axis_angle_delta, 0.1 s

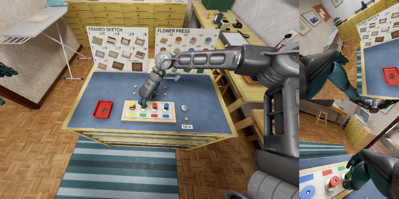R 476 -137 972, -1 0 -100, -28 96 0, 38, tips 14 20 124, 24 73 125, 6 73 125, -10 41 65. L 560 272 1212, 0 0 -100, -100 0 0, 96, tips 15 12 123, 21 -106 124, 4 -106 125, -13 -107 122. Base. Head -24 58. Camera 223 -28 1431, 49 -22 -85, -41 -91 0

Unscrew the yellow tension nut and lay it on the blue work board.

right position: 2.4 4.8 0.1; rotation: 0.64 -0.77 0.03 0.1; thumb: 0.0 0.0 0.0; index: 0.0 0.0 0.0; middle: 0.0 0.0 0.0; ring: 0.0 0.0 0.0
left position: 0.0 0.0 0.0
base: 0.0 0.0 0.0
